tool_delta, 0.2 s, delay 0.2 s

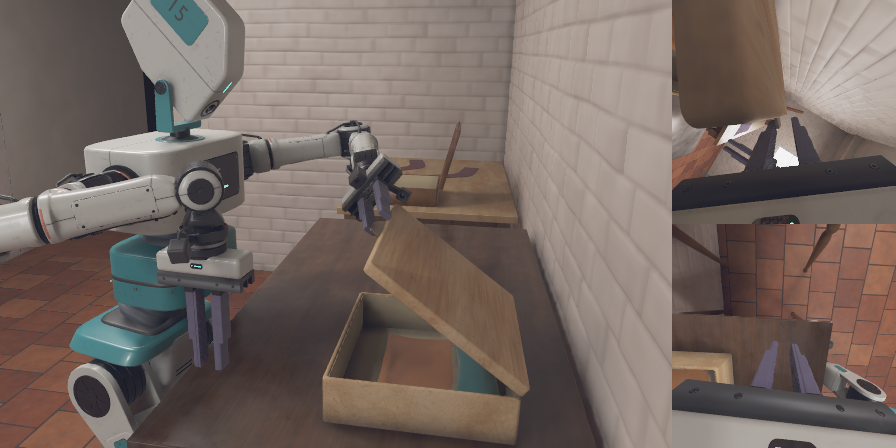R -183 440 815, 0 100 0, -96 0 30, 22. L 72 291 1032, 2 19 -98, 61 -78 -14, 27. Base. Camera 1416, 0 28 96, 100 0 0

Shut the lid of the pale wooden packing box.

R500500500 L510409504511503531500 B500500500
